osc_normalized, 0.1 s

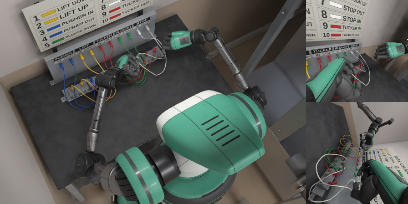R 521 -242 205, 67 13 -73, 0 99 17, 9, tips 17 29 106, 18 65 108, 6 43 74, -10 40 66, -21 39 59. L 470 -63 213, -24 -71 -66, -94 33 -1, 9, tips 17 -30 107, 18 -64 108, 7 -44 74, -10 -40 66, -21 -39 60. Base. Camera -141 326 1492, 31 -26 -91, -51 -86 7

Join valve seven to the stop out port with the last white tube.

done
